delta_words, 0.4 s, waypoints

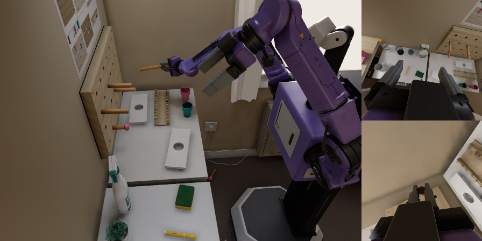R -107 751 1281, -68 32 66, 17 94 -29, 18. L 58 371 569, -71 71 -4, -6 0 100, 94. Base. Camera 1723, -1 67 74, 100 2 0

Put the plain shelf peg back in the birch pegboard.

R left 97 down 7 near 19 tipnear 3 ccw 2 tipleft 9 close 18 L right 0 B500500500
